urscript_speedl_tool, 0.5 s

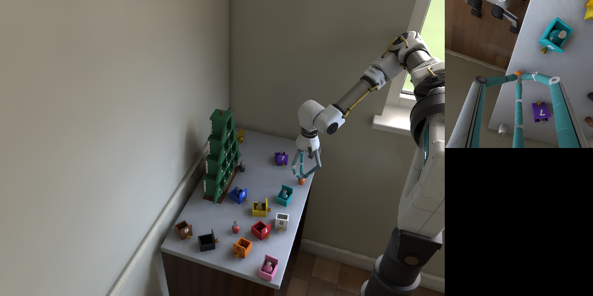R 301 1084 1126, 0 100 0, -86 0 51, 10, tips 0 -10 199, 10 6 199, -11 6 199. Base. Camera 1912, -1 64 77, 100 1 0

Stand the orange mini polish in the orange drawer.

speedl(in_tool([0.003, 0.017, -0.037, 0.00, 0.00, 0.00]), a=5)
rq_move(255)
set_thumb([0.000, 0.004, 0.000])
set_index([-0.006, -0.003, -0.002])
set_middle([0.006, -0.004, -0.003])
set_base([0.000, 0.000, 0.000])
